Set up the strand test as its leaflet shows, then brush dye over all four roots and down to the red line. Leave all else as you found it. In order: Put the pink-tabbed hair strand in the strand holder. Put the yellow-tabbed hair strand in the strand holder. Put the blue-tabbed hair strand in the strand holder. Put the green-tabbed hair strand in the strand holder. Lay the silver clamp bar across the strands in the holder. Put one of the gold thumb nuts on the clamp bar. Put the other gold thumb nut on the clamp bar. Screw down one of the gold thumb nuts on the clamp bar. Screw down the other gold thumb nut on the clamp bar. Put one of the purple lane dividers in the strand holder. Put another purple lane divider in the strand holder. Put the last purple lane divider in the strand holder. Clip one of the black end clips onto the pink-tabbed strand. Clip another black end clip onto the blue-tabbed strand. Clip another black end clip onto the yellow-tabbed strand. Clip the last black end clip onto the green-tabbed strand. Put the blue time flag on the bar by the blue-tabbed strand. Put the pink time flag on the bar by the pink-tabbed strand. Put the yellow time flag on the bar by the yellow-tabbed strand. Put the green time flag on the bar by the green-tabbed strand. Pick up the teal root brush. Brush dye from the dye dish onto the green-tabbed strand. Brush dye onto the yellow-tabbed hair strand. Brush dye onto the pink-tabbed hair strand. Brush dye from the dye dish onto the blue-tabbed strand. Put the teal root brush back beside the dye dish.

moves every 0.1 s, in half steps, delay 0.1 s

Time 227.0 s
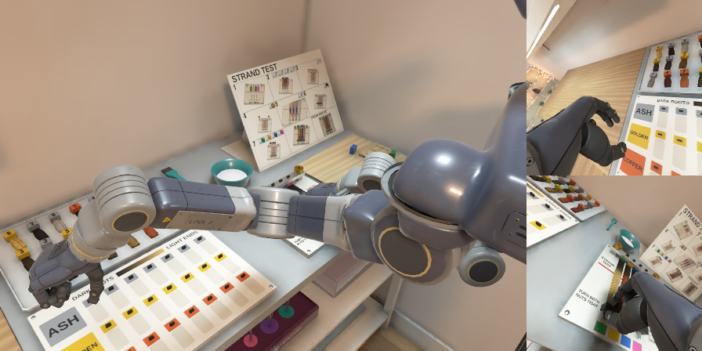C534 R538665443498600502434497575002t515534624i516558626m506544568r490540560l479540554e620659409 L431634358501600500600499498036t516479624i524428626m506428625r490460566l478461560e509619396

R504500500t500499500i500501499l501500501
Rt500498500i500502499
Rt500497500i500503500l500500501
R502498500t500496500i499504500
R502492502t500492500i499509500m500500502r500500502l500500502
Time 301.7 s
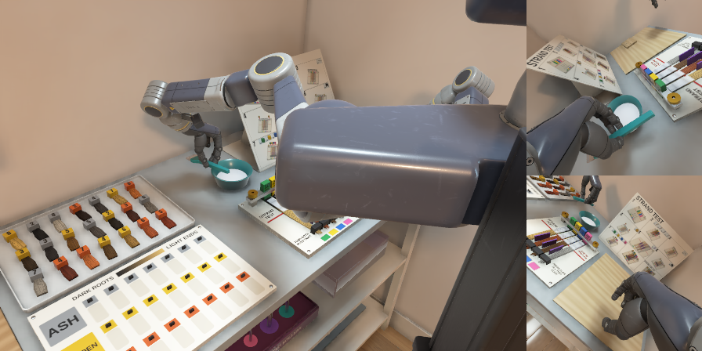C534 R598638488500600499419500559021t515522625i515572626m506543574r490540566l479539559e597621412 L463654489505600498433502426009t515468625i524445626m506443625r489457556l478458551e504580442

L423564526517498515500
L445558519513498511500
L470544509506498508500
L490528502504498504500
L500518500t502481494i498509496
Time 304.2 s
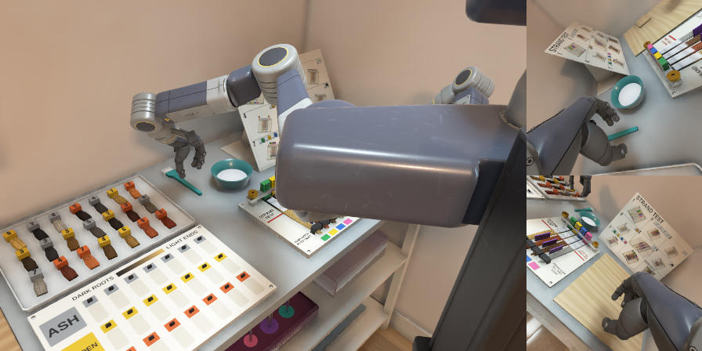C534 R598638488500600499419501559021t515522625i515572626m506543574r490540566l479539559e597621413 L459646471496600504453502412040t515481625i523425626m507426625r490460564l479461559e515568442

L549432384494468496500r500500502e563436487
L547458388496468494500e549454488
L542486400496472494500e542498500
L529504427496480496500e524516505
L518512455498488498500e510514504
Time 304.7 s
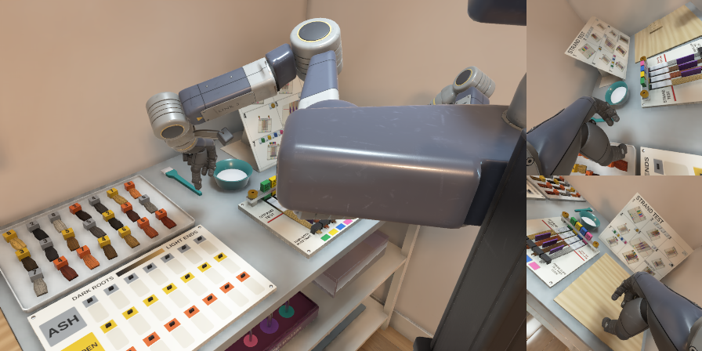C534 R598638488500600499419500559021t515522625i515572626m506543574r490540566l479539559e597621413 L470637444499600501478501403040t515481625i523425626m507426625r490460566l479461559e527560441

L509508478498494498500
hold
L500498496
hold
hold
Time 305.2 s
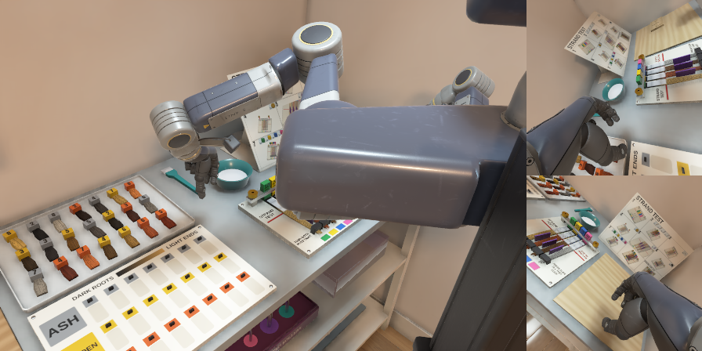C534 R598638488500600499419500559021t515522625i515572626m506543574r490540566l479539559e597621413 L471638442500600500480500402040t515481625i523425626m507426625r490460566l479461559e527561441

hold
hold
hold
hold
hold
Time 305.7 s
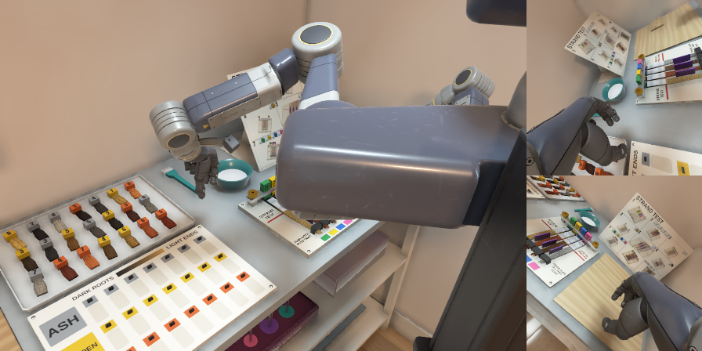C534 R598638488500600499419500559021t515522625i515572626m506543574r490540566l479539559e597621413 L471638442500600500480500402040t515481625i523425626m507426625r490460566l479461559e527561441

hold
hold
hold
hold
L502498498
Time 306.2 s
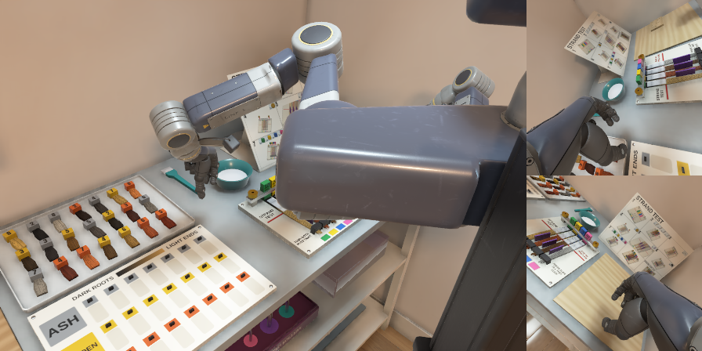C534 R598638488500600499419500559021t515522625i515572626m506543574r490540566l479539559e597621413 L471638442500600500480500402040t515481625i523425626m507426625r490460566l479461559e527561441

hold
hold
hold
hold
hold
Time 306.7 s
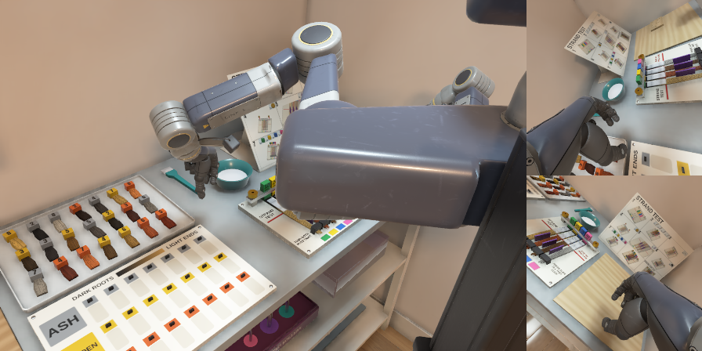C534 R598638488500600499419500559021t515522625i515572626m506543574r490540566l479539559e597621413 L471638442500600500480500402040t515481625i523425626m507426625r490460566l479461559e527561441

done
